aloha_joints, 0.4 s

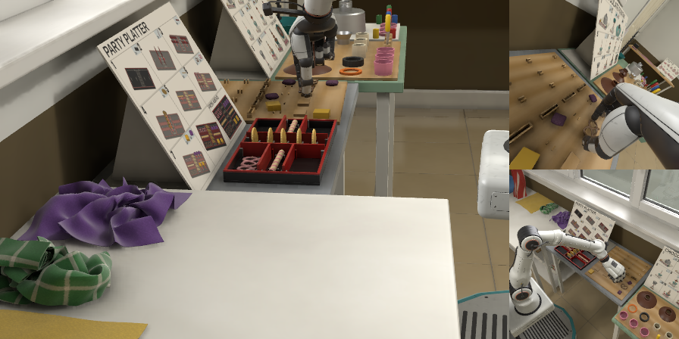R joints 16 16 110 -61 47 75, 599 -252 763, 0 0 -100, 36 -93 0, 24, tips 22 35 177, 21 97 178, 9 62 96, -14 58 85, -30 57 77. Torso joints 316. Base. Camera 168 1582 1266, 27 -89 -35, -96 -28 -4
[0.277, 0.283, 1.921, -1.062, 0.821, 1.312, 0.17, 0.022, 0.035, 0.177, 0.021, 0.097, 0.178, 0.009, 0.062, 0.096, -0.014, 0.058, 0.085, -0.030, 0.057, 0.077, 0.316, 0.000, 0.000, 0.000]

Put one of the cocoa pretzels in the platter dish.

[0.225, 0.186, 1.933, -1.030, 0.928, 1.235, 0.06, 0.022, 0.042, 0.176, 0.022, 0.091, 0.177, 0.009, 0.063, 0.094, -0.014, 0.059, 0.084, -0.029, 0.057, 0.077, 0.316, 0.000, 0.000, 0.000]
